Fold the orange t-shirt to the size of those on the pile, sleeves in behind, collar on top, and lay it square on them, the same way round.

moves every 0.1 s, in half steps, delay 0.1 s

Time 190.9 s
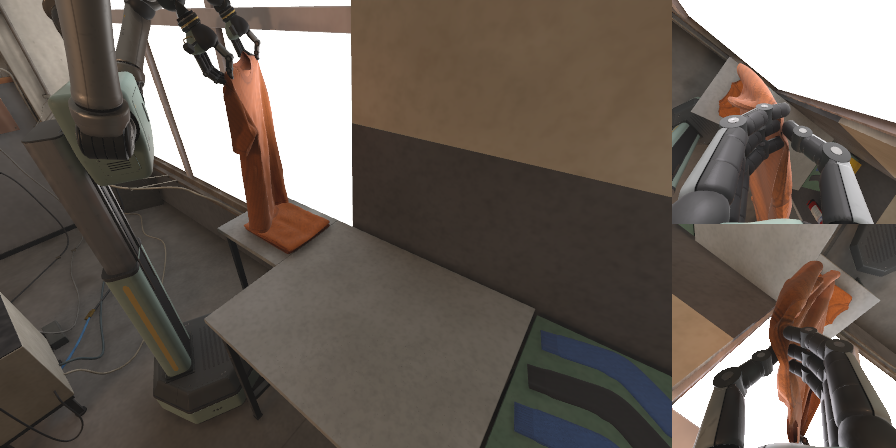C536 R413552519541590512409540509003t500489644i523508646m500510646r477509646e382487434 L419552602541590512591460491000t500506643i523497644m500489647r477495645e319504606

B500500463
B500500452
B500500441
B500500433
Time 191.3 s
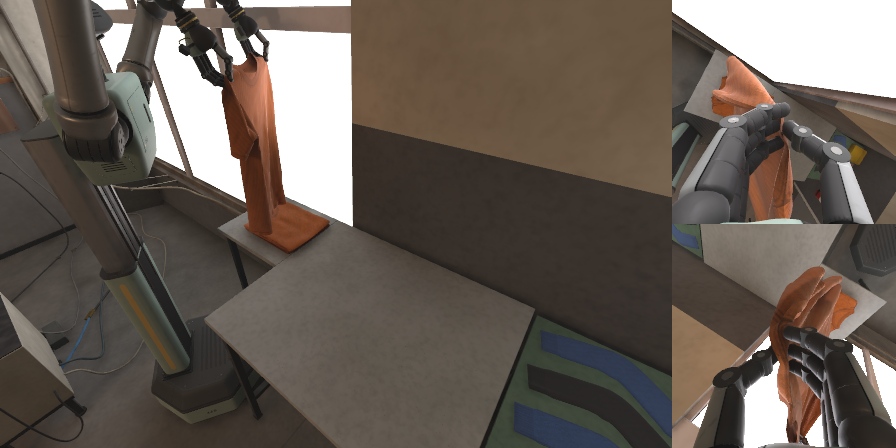C536 R417552505542591506411540522003t500489644i523508646m500510646r477509646e374487425 L434552586542590506589460478000t500506643i523497644m500489647r477495645e335504604

B500500427
B500500427
B500500427
B500500429
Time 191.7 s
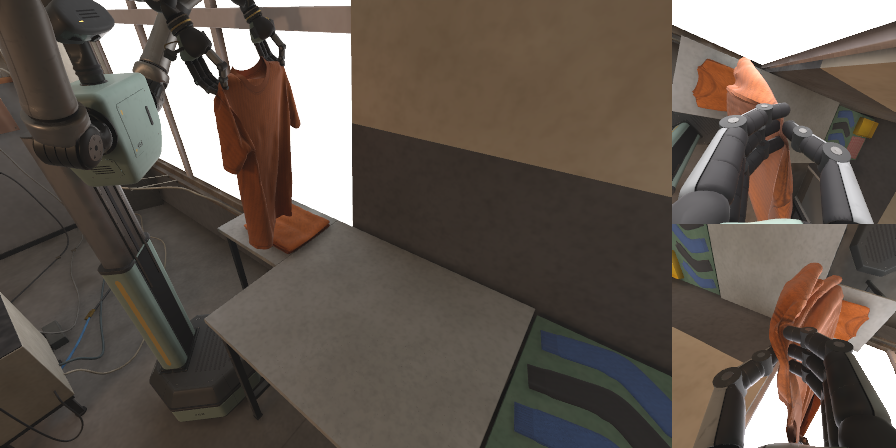C536 R418552482542591497418540541003t500489644i523508646m500510646r477509646e358487414 L452552557542590497582460459000t500506643i523497644m500489647r477495645e360504597

B500500433
B500500441
B500500452
B500500464
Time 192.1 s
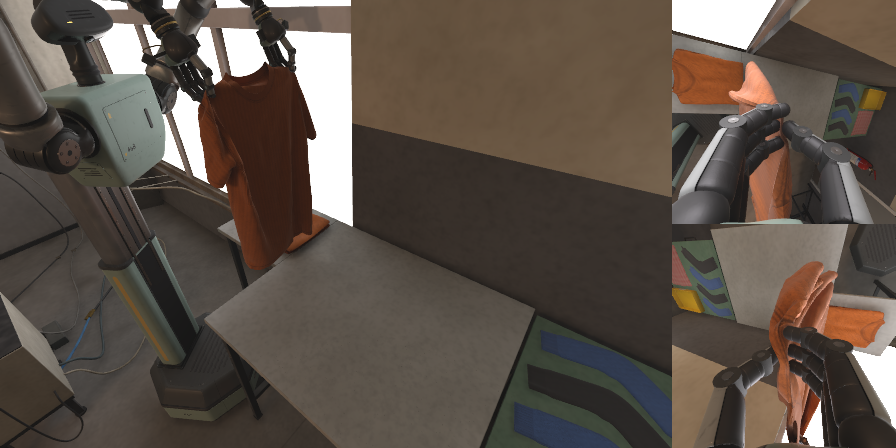C536 R415552463541591489427540555003t500489644i523508646m500510646r477509646e344487407 L462552530541590490573460445000t500506643i523497644m500489647r477495645e379504587

B500500477
hold
hold
hold
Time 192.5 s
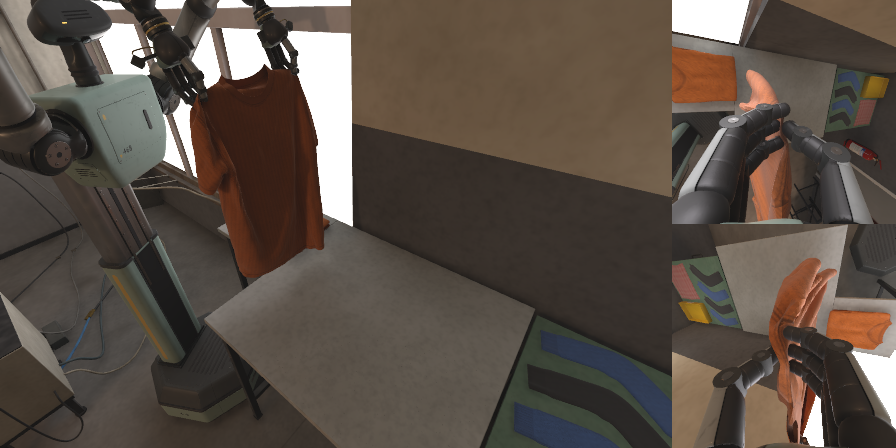C536 R414552459541590487429540558003t500489644i523508646m500510646r477509646e341487406 L464551524541590488571460442000t500506643i523497644m500489647r477495645e383504584

hold
hold
hold
hold
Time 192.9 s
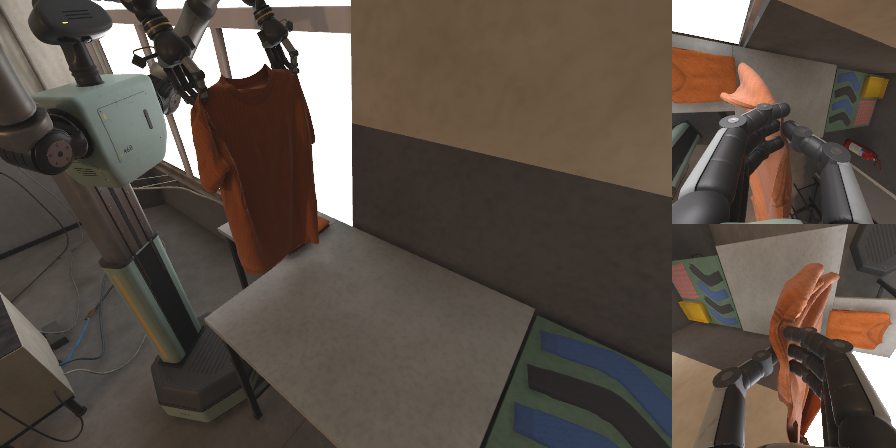C536 R414552459541590487429540558003t500489644i523508646m500510646r477509646e341487406 L464552525541590488571460442000t500506643i523497644m500489647r477495645e383504584

L496498498
hold
hold
hold
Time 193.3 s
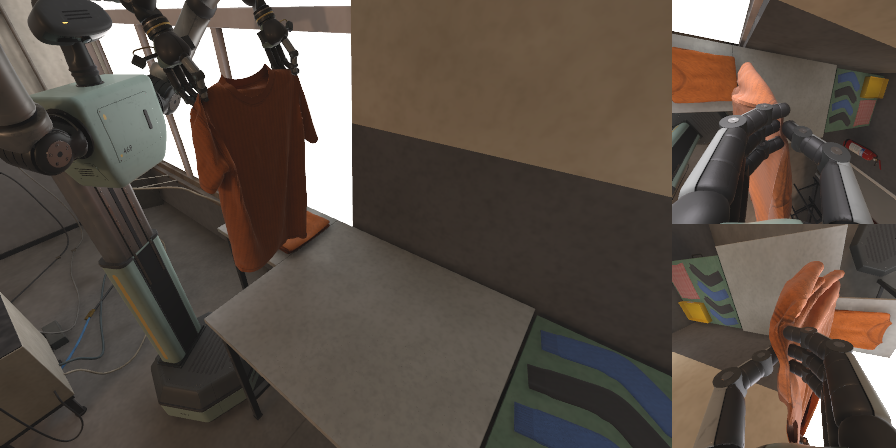C536 R414552459541590487429540558003t500489644i523508646m500510646r477509646e341487406 L464552525541590488571460442000t500506643i523497644m500489647r477495645e383504584

hold
hold
hold
hold
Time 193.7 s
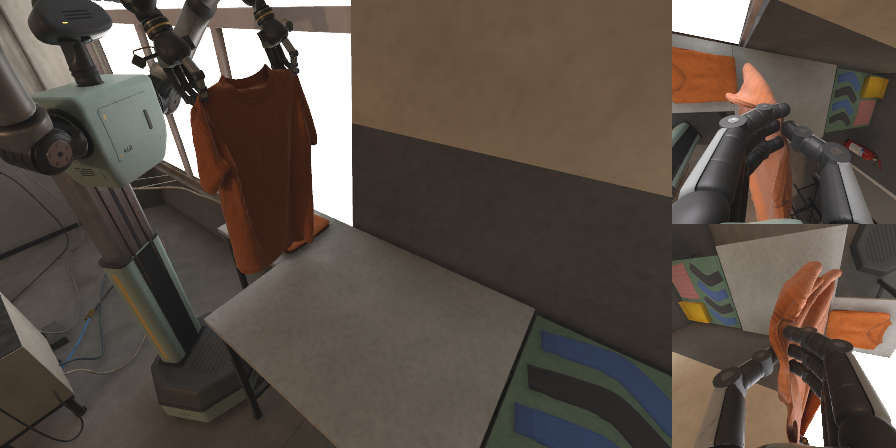C536 R414552459541590487429540558003t500489644i523508646m500510646r477509646e341487406 L464552525541590488571460442000t500506643i523497644m500489647r477495645e383504584

hold
hold
hold
hold
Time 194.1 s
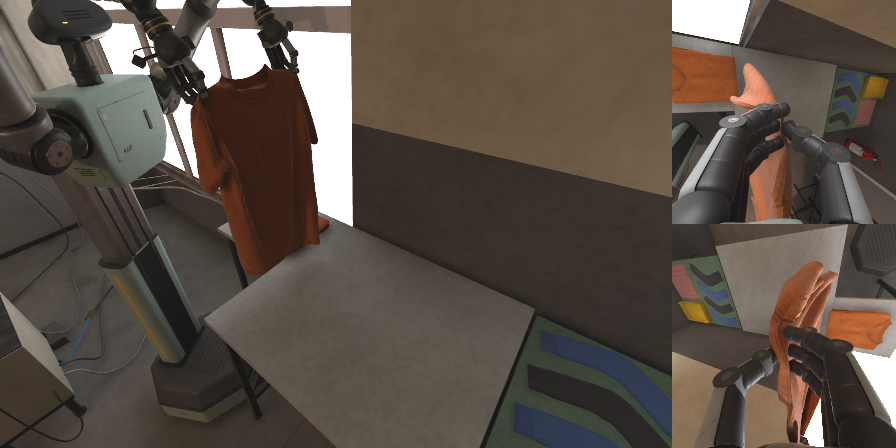C536 R414552459541590487429540558003t500489644i523508646m500510646r477509646e341487406 L464552525541590488571460442000t500506643i523497644m500489647r477495645e383504584

hold
hold
hold
hold
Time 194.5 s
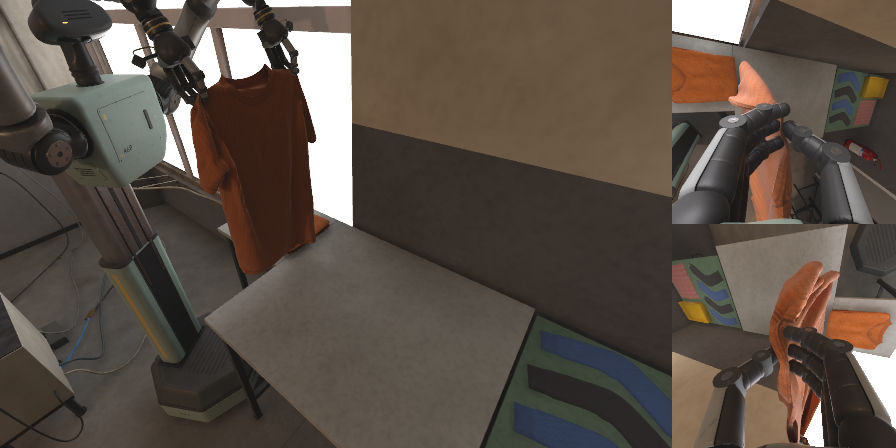C536 R414552459541590487429540558003t500489644i523508646m500510646r477509646e341487406 L464552525541590488571460442000t500506643i523497644m500489647r477495645e383504584

hold
hold
hold
hold
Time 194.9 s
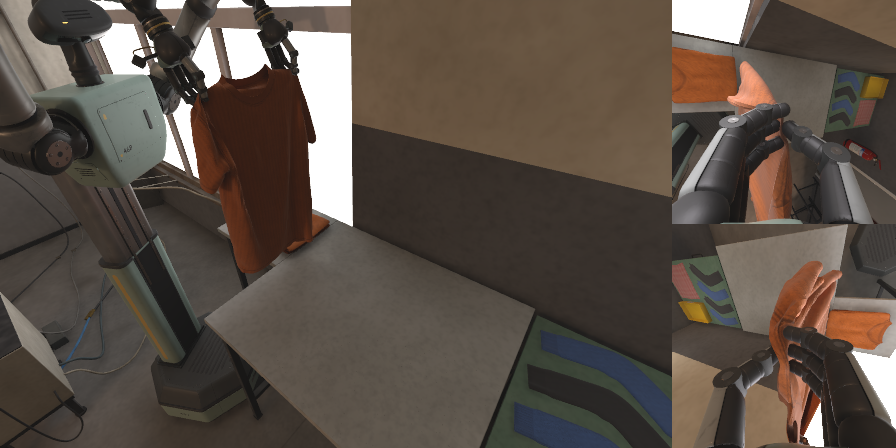C536 R414552459541590487429540558003t500489644i523508646m500510646r477509646e341487406 L464552525541590488571460442000t500506643i523497644m500489647r477495645e383504584

hold
hold
hold
hold
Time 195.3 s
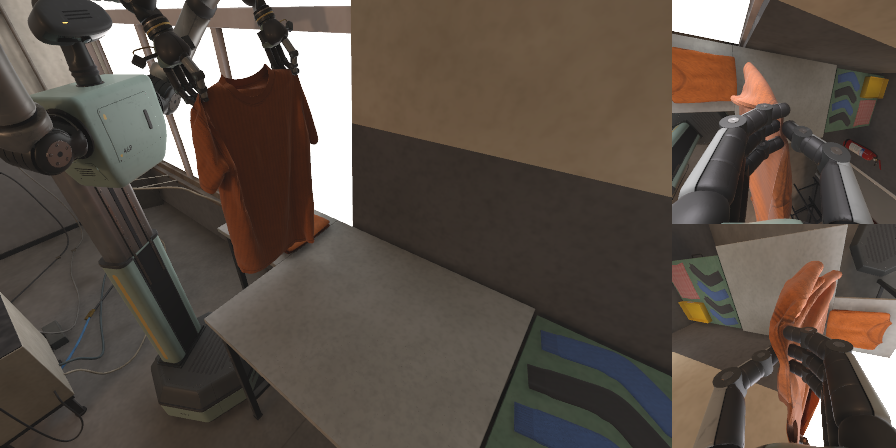C536 R414552459541590487429540558003t500489644i523508646m500510646r477509646e341487406 L464552525541590488571460442000t500506643i523497644m500489647r477495645e383504584

hold
hold
hold
hold
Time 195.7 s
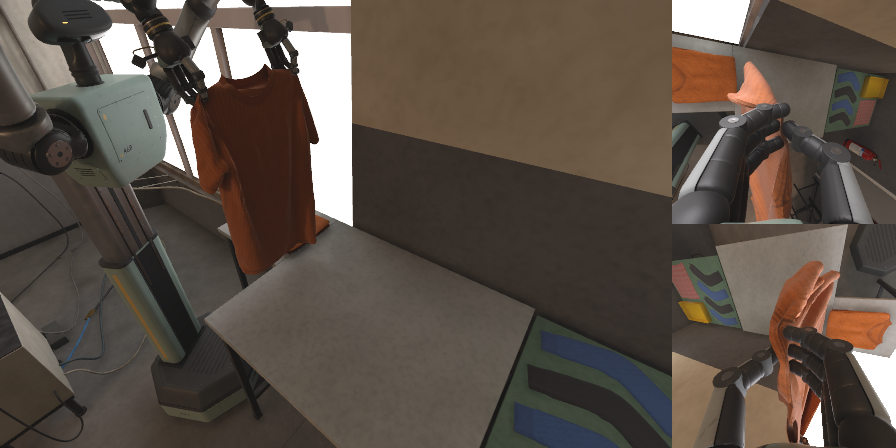C536 R414552459541590487429540558003t500489644i523508646m500510646r477509646e341487406 L464552525541590488571460442000t500506643i523497644m500489647r477495645e383504584

hold
hold
hold
hold
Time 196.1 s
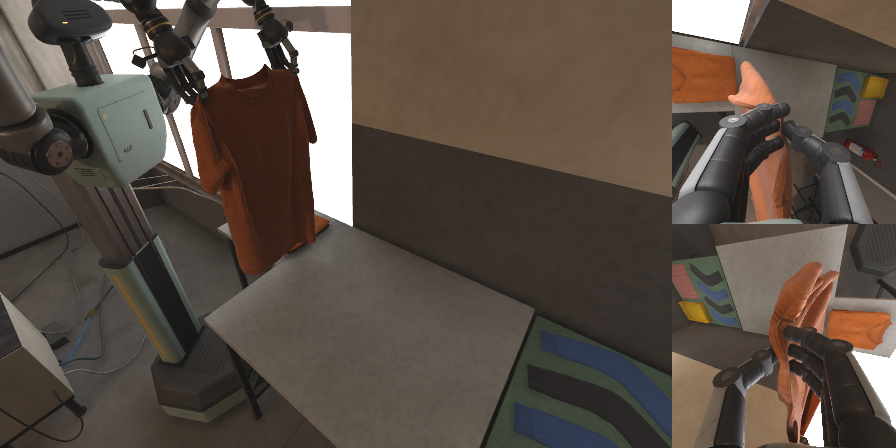C536 R414552459541590487429540558003t500489644i523508646m500510646r477509646e341487406 L464552525541590488571460442000t500506643i523497644m500489647r477495645e383504584

hold
hold
hold
hold
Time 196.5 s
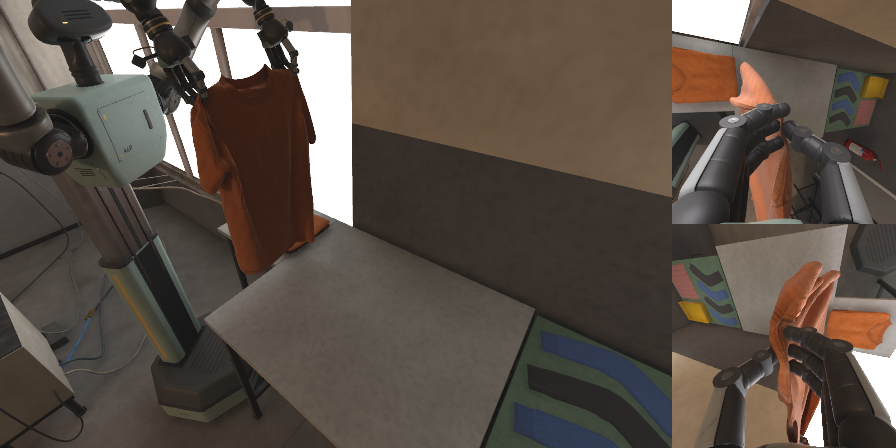C536 R414552459541590487429540558003t500489644i523508646m500510646r477509646e341487406 L464552525541590488571460442000t500506643i523497644m500489647r477495645e383504584

hold
hold
hold
hold
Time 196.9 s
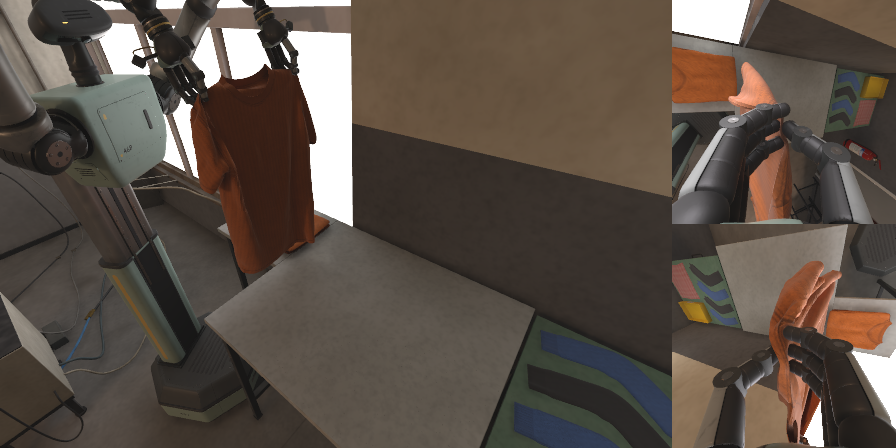C536 R414552459541590487429540558003t500489644i523508646m500510646r477509646e341487406 L464552525541590488571460442000t500506643i523497644m500489647r477495645e383504584

hold
hold
R496500498 L496500498
R496510498e504512500 L496510498e502512498
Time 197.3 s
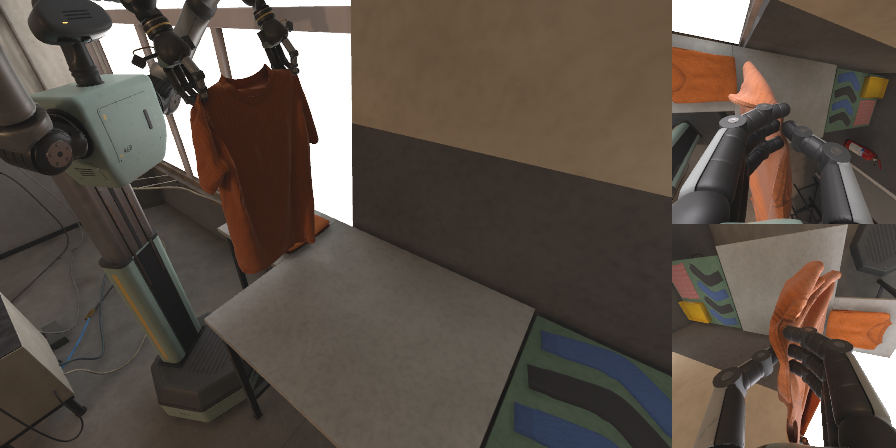C536 R414552459541590487429540558003t500489644i523508646m500510646r477509646e341487406 L464552525541590488571460442000t500506643i523497644m500489647r477495645e383504584

R496526498e502528500 L496524498e502528496
R498540498e502540500 L498538498e504540498
R498546498e506542498 L498546498e504544500
R496546498e506544498 L496548498e504544502
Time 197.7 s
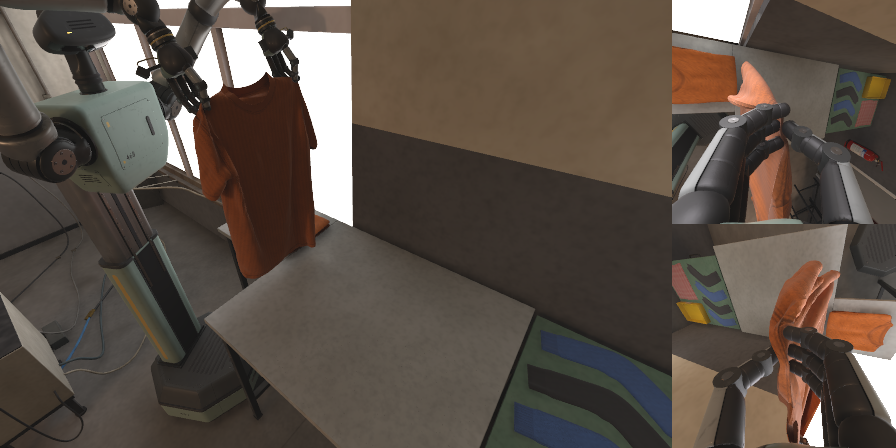C536 R414560459541591487429540558003t500489644i523508646m500510646r477509646e341494405 L464560525541590488571460442000t500506643i523497644m500489647r477495645e383512584

R496542498e504544500 L496542498e504544500
R496530498e498540504 L496528498e500538494
R496516498e496528504 L496514500e498524492
hold
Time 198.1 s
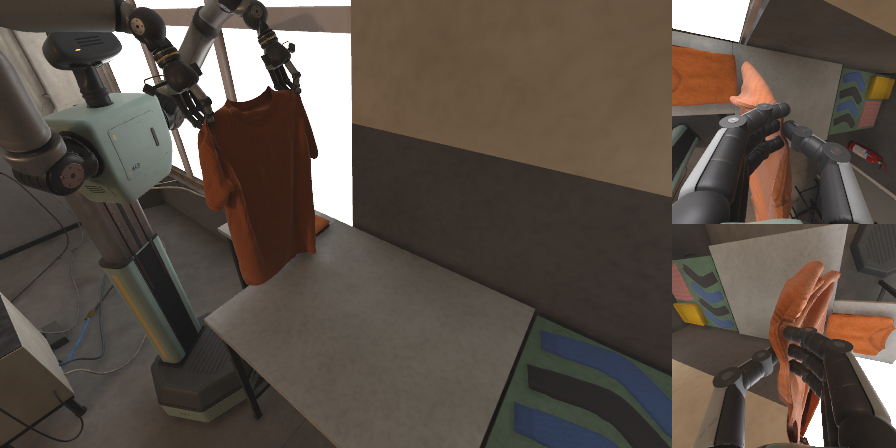C536 R414567459541591487429540558003t500489644i523508646m500510646r477509646e341503406 L464567525541590488571460442000t500506643i523497644m500489647r477495645e383520584

hold
hold
R496500498 L496500498
hold
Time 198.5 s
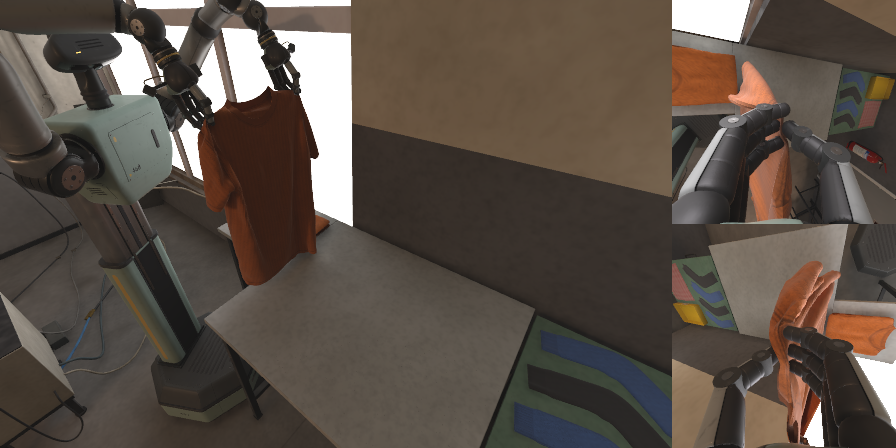C536 R414567459541590487429540558003t500489644i523508646m500510646r477509646e341502406 L464567525541590488571460442000t500506643i523497644m500489647r477495645e383520584

hold
hold
L496498498
L498498498
R498502494 L502502496
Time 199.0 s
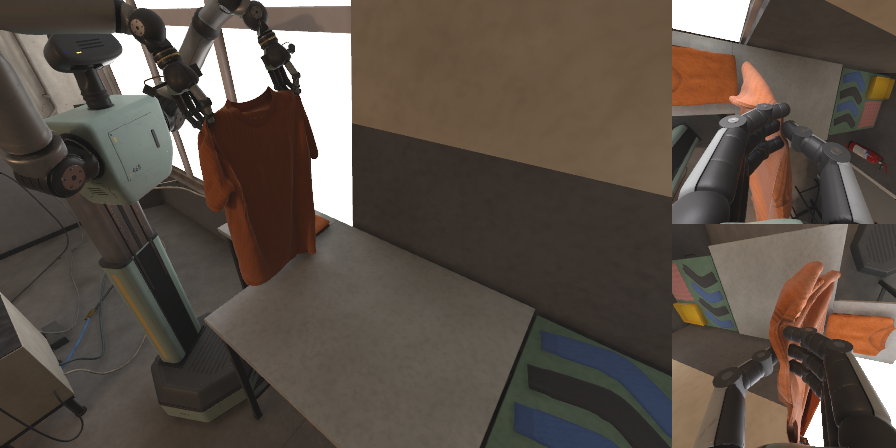C536 R414567459541590487429540558003t500489644i523508646m500510646r477509646e341502406 L464567525541590488571460442000t500506643i523497644m500489647r477495645e383520584

R502506488 L506506494
R506508482 L510510492498500500500
R508510478498498498500 L514512488
R510514476 L516514486498498498500
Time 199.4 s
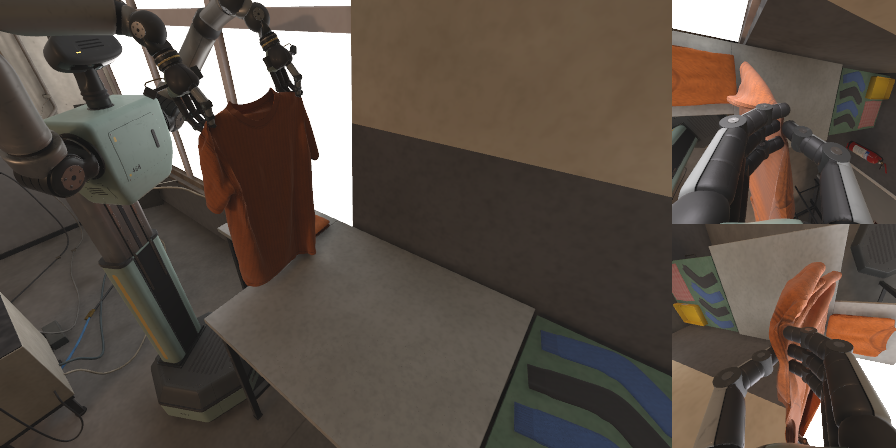C536 R415569457541590487429540558003t500489644i523508646m500510646r477509646e342503403 L466569524541590487571460443000t500506643i523497644m500489647r477495645e385521583

R514518476 L518518484
R518518478498500500500 L520520482498500498500
R520520478t500503500i500499500 L522520482496500496500
R522522480t500502500 L522522482
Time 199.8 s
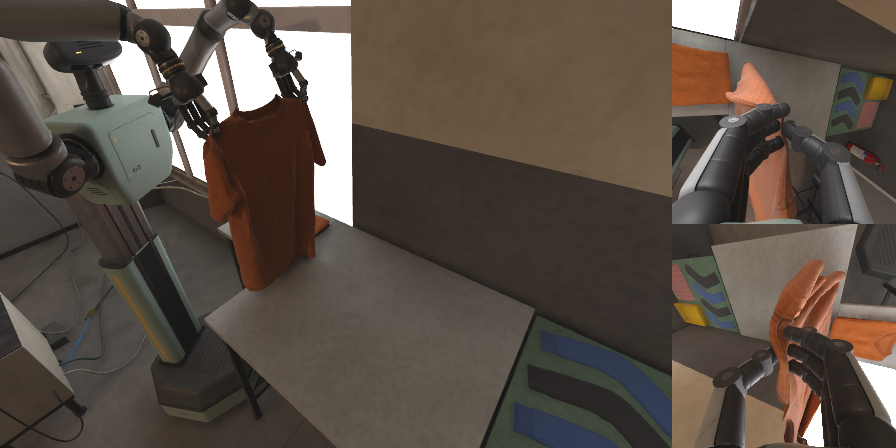C536 R420573452541590486429541556003t500489644i523508646m500510646r477509646e345505401 L471573520542590486571458444000t500506643i523497644m500489647r477495645e389523582

R522524480t500503499m500497500r500499500 L522522482498500496500
R520522480t500504498i500498499m500496499r500498499 L520522480498500496500
R520524478498500498500t500506497m500495498r500497499 L520524480498500496500
R520524480t500506497i500497499m500495498r500496499 L520524480
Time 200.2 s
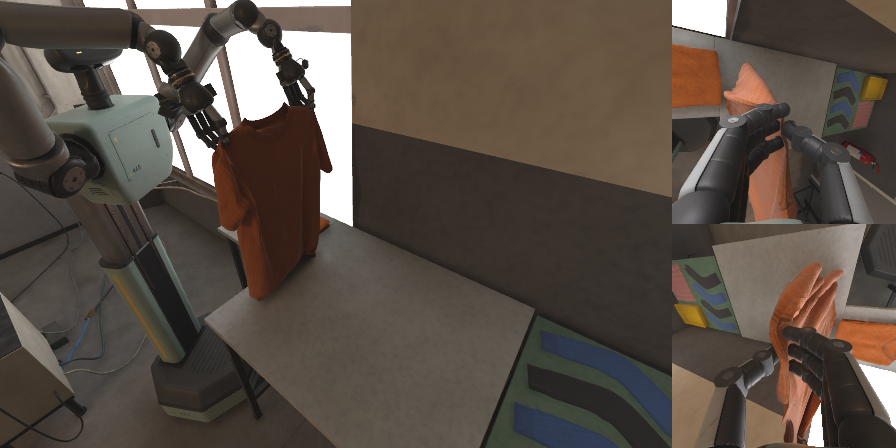C536 R425578448541590486429541557003t500490644i523507645m500510647r477509646e349507399 L477579516544588485570455444000t500506643i523497644m500489647r477495645e393525580

R520524480t500507497m500494498 L520524482498500496500
R520524480t500507497r500497499e516508496 L520524482
R520524482498500498500i500498500 L518524484498500496500
R520526482t500507497 L518524482496502496500
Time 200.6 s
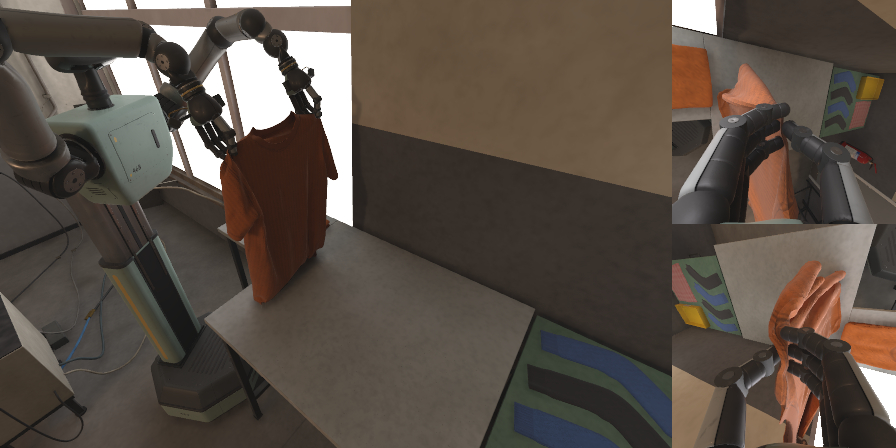C536 R431584444542590485429543556002t500491643i523505645m500510646r477507645e352509397 L482585512546587484569453445000t500506643i523497644m500489647r477495645e397527578

R518526482 L520524482
R520526482 L520524482498500496500
R520526480498500498500 L520526482498500496500
R518526480m500493498 L518526482
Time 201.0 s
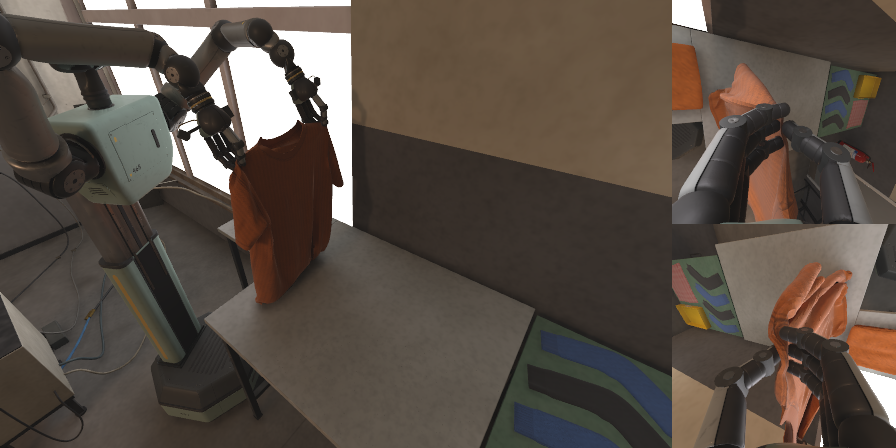C536 R436590440542589484429543556002t500491643i523504645m500510647r477507645e357512396 L487591509548586482568451445000t500506643i523497644m500489647r477495645e401531576

R518526482 L518526484498500496500
R516522484498500498500 L516522484496500496500e514510488
R514522486t500508497 L514520488
R512518490 L510516490498500498500
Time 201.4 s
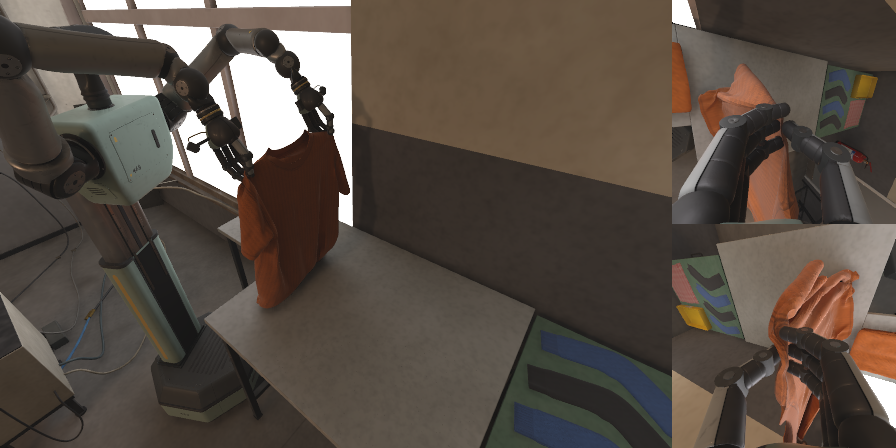C536 R440596436543589483430545555002t500491644i523504645m500510647r477507645e360514395 L492596505549585480567449446000t500506643i523497644m500489647r477495645e404533574

R508514490 L508514490
R506510492t500507498 L506510492
R502506494t500503498i500501500m500495498r500499500 L504506496500500498500
Rt500502499i500501501m500495499r500500501
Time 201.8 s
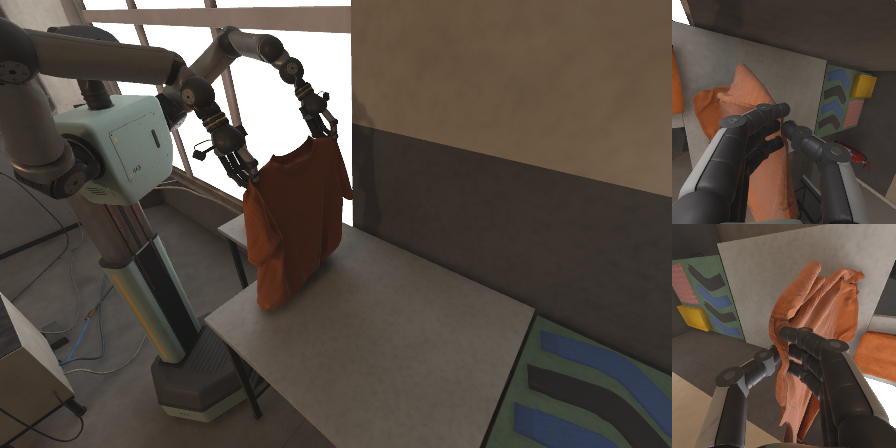C536 R443600435543589482430545555002t500491644i523504645m500511647r477507645e362516394 L494600503550584479566448446000t500506643i523497644m500489647r477495645e406534572

hold
Rt500503499r500499500
hold
hold
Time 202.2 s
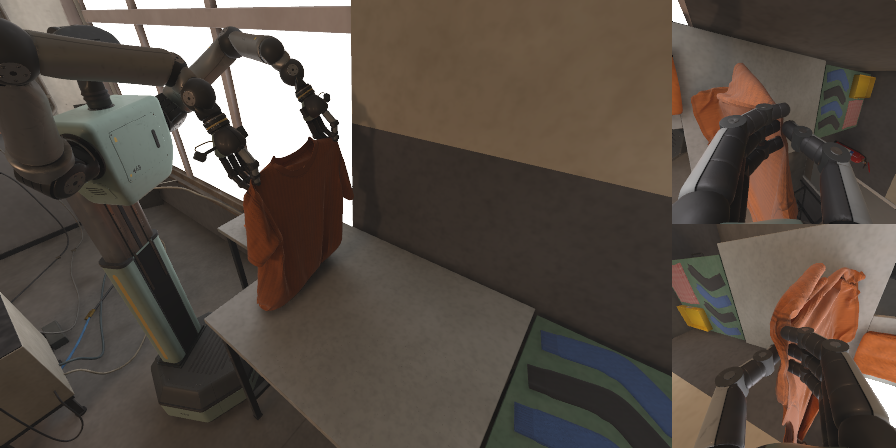C536 R443600434543588482430545555002t500490644i523506646m500510647r477508646e362516394 L494600503550584479566447446000t500506643i523497644m500489647r477495645e406534573

hold
R500498498
hold
R498498500
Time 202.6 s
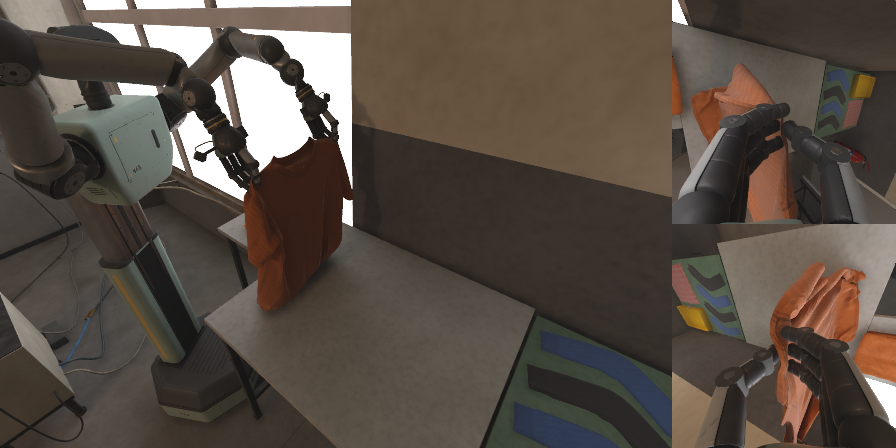C536 R443600434543588482430545555002t500490644i523506646m500510647r477507646e363516394 L494600503550584479566447446000t500506643i523497644m500489647r477495645e406534573

hold
hold
hold
hold
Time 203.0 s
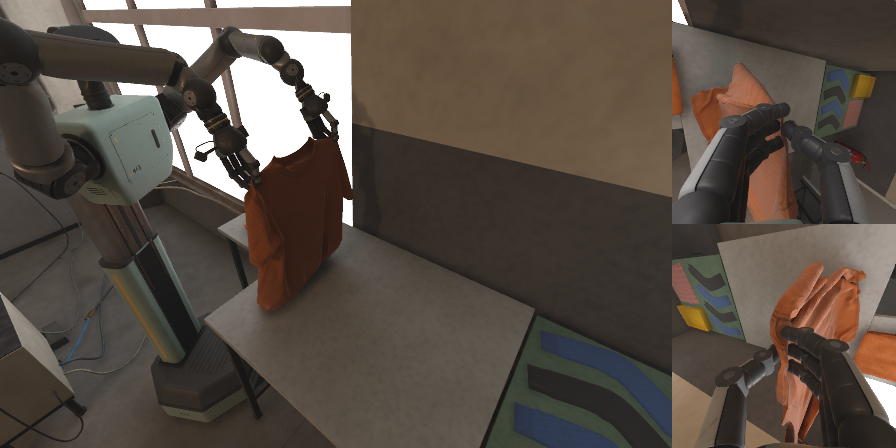C536 R443600434543588482430545555002t500490644i523506646m500510647r477507646e363516394 L494600503550584479566447446000t500506643i523497644m500489647r477495645e406534573

hold
hold
hold
hold
hold
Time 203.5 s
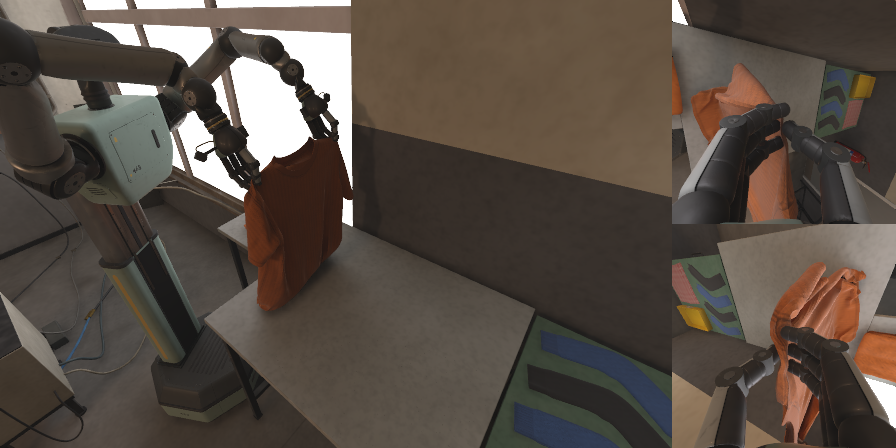C536 R443600434543588482430545555002t500490644i523506646m500510647r477507646e363516394 L494600503550584479566447446000t500506643i523497644m500489647r477495645e406534573

hold
hold
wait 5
L498498498
R500504496 L500502496
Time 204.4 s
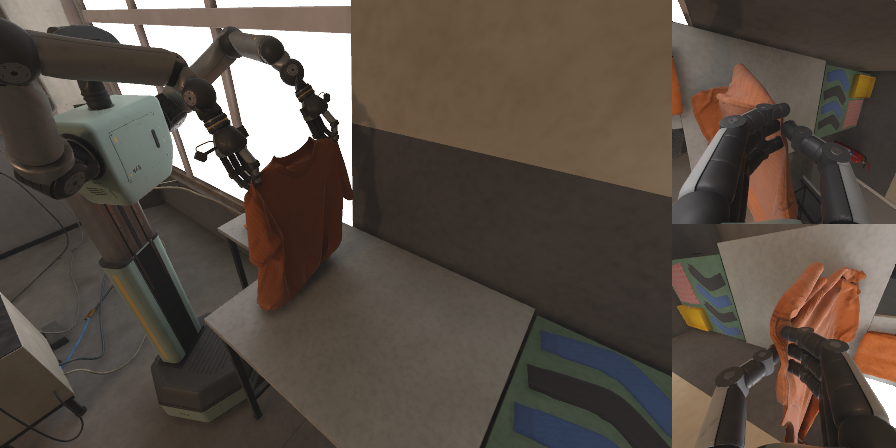C536 R443600434543588482430545555002t500490644i523506646m500510647r477507646e363516394 L494600503550584479566447446000t500506643i523497644m500489647r477495645e406534572

R504508492 L504508494498500498500
R510514490e512504504 L510514490
R514520488498502498500 L514518488498500498500
R518524484t500505498m500495498r500498499 L518524486498500496500
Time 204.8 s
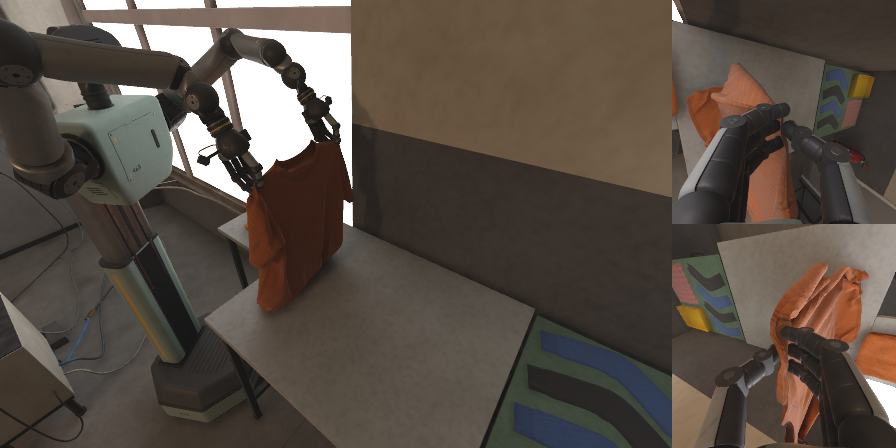C536 R446603432543588482430546555002t500490644i523506646m500510647r477507646e365516395 L497603501551583478565446447000t500506643i523497644m500489647r477495645e408536571

R520528482t500504498 L520530482498500496500
R524534480t500505498 L524534478498500494500
R528538476 L526538476498500494500
R528540474498500498500t500506498i500499499 L530538476496500494500
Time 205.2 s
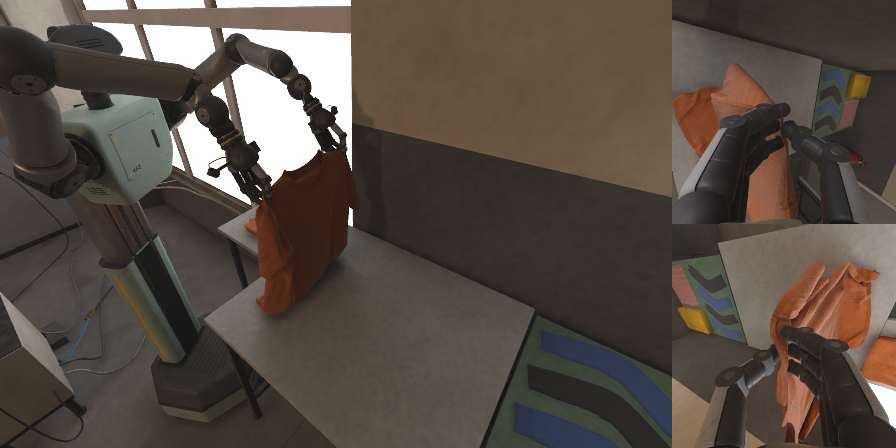C536 R452611428544588481430546555002t500490644i523506646m500510647r477507646e370521393 L503611497554581477564443448000t500506643i523497644m500489647r477495645e413541568

R528538474t500507497i500498499m500494498r500498499 L530538474
R528536478t500508497r500497499e532538484 L528538476496500496500
R528538476500500498500t500508496i500498499m500493497e534544480 L526538478496500494500
R530540474t500507497 L528540476496500494500
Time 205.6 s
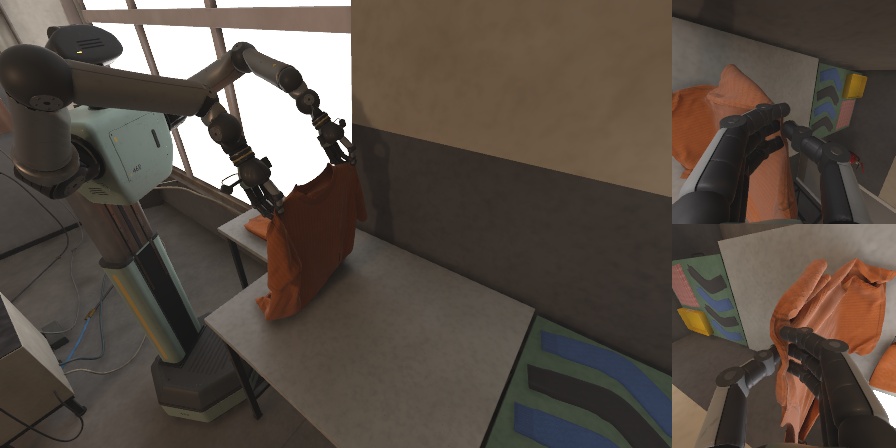C536 R459620423544588480431547555002t500491644i523504645m500510647r477506646e376528390 L510620492556579475562440449000t500506643i523497644m500489647r477495645e417547563

R530538476498500498500i500499500 L528538474496500494500
R528538478498500498500i500499500e530544486 L528538476498500494500
R528538478t500508496m500492497e530554480 L528538478498502494500
R528538474500500498500t500507497m500493498e528556478 L528538478496500494500
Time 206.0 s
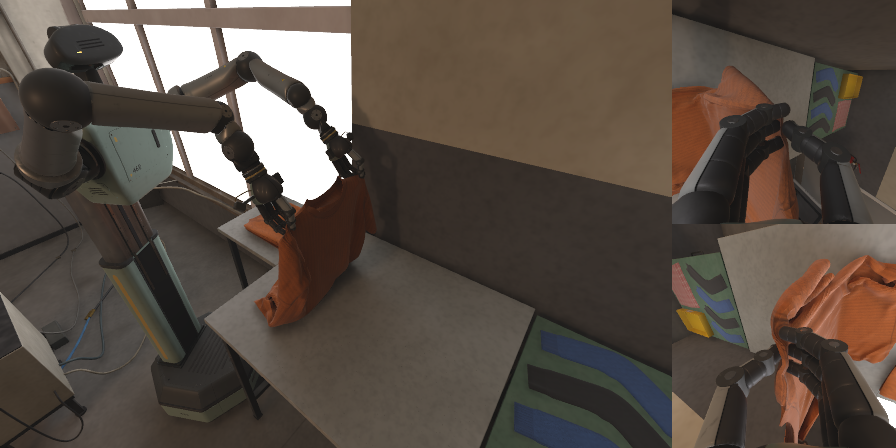C536 R466629418545587479431548554002t500491644i523504645m500510647r477506646e382537387 L517629487559576473559437450000t500506643i523497644m500489647r477495645e422554557

R528538476498500496500t500504498i500501500m500495498r500499500e526550486 L528538476496500494500
R528538478e526546492 L528538476496500494500
R528538478t500505498m500494498e524550490 L528538476496500494500
R530538478498500496500t500506497i500499500m500493498r500498499e522548492 L528538478496500494500e516556472
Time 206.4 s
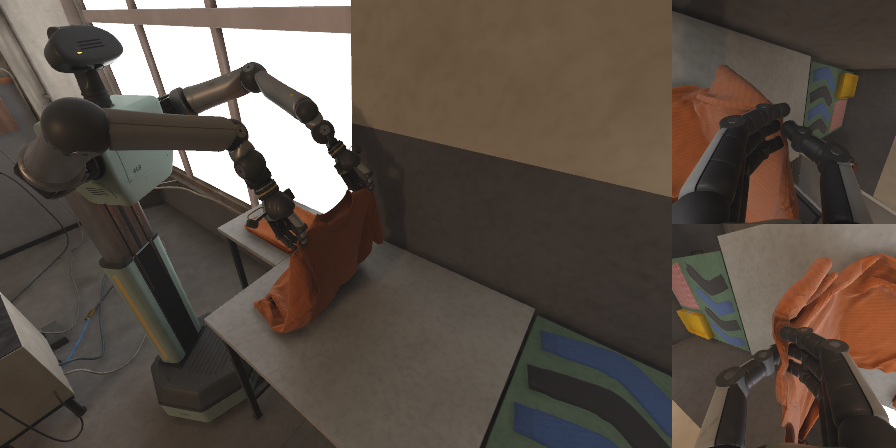C536 R473638412546586479432550554002t500491644i523505645m500510647r477506646e386547384 L524638481562573471556433452000t500506643i523497644m500489647r477495645e425561550

R530540476t500508497 L528540478496500494500
R530538478t500509496i500498499m500492497r500497498 L528540480494500494500
R528538478498500498500i500497499e520542502 L528538476494502492500
R528538478t500509496r500497499e518550498 L528540478496500492500
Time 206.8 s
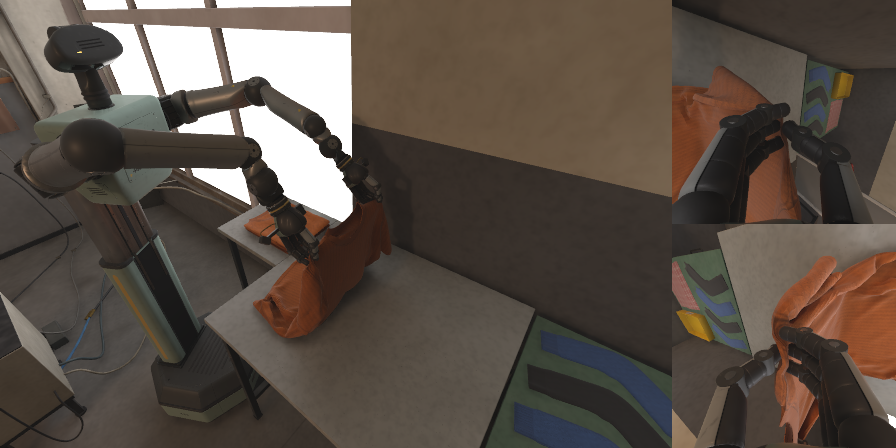C536 R480647407547585477433551553002t500491644i523504645m500510647r477505645e390555384 L531647476565569469553429454000t500506643i523497644m500489647r477495645e428572545

R528538476498500496500e518546502 L528538478496500494500
R526534478t500508496i500499500r500498500 L524534478496500494500
R524530482t500509496 L520530482
R518524486 L518526488498500496500
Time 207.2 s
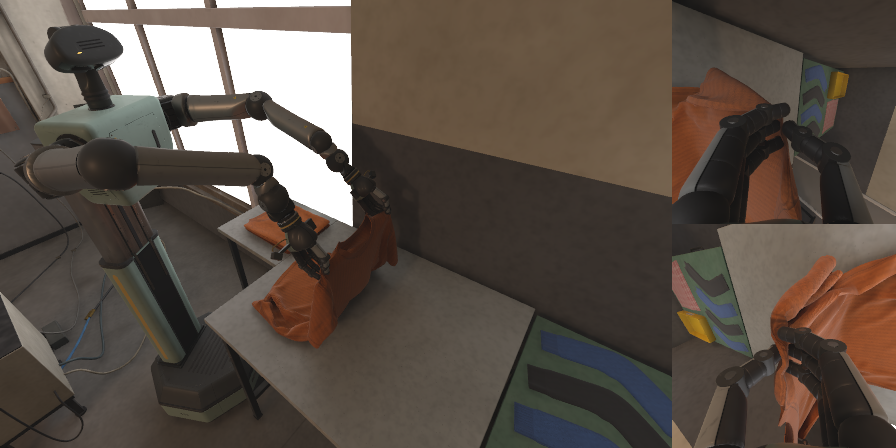C536 R487655402548585476433553553002t500491644i523503645m500510647r477505646e393563384 L537655471567566467551427455000t500506643i523497644m500489647r477495645e428582536

R514518488498500498500t500508496 L514520490496500496500
R510514492t500507497r500499499 L508514492
R508510496t500504498i500502500m500494498r500501500e508524504 L504510496498500498500
R502504498
